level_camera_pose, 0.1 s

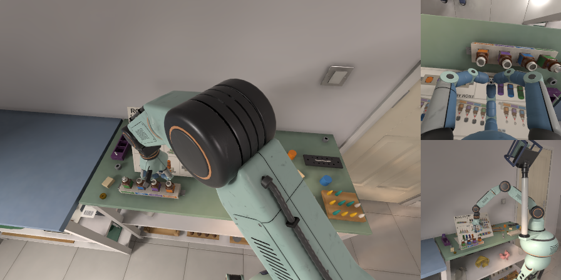R -188 635 332, 1 100 0, -86 1 51, 11, tips 0 -13 132, 12 8 132, -11 7 132. Base. Camera 1562, 0 78 62, 100 0 0
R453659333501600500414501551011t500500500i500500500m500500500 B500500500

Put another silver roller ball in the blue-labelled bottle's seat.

R440659333501600499417501556000t500502499i497499499m502499499
